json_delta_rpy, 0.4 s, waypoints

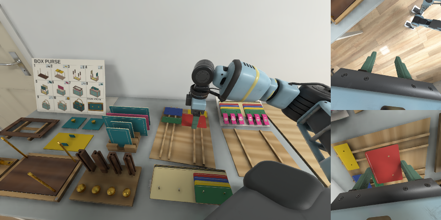R 494 -351 101, 1 0 -100, -78 63 -1, 79. L 355 359 212, 0 0 -100, -98 -18 0, 52. Base. Camera 207 -43 468, 68 -39 -62, -50 -87 0

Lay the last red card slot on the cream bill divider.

{"right": {"position": {"x": -60.6, "y": 149.6, "z": -0.1}, "rotation": {"roll": -0.1, "pitch": 0.3, "yaw": 2.2}, "grip": 0.70}, "left": {"position": {"x": 0.0, "y": 0.1, "z": -0.1}}, "base": {"forward": 0.0, "left": -0.2, "turn_left": 0.0}}
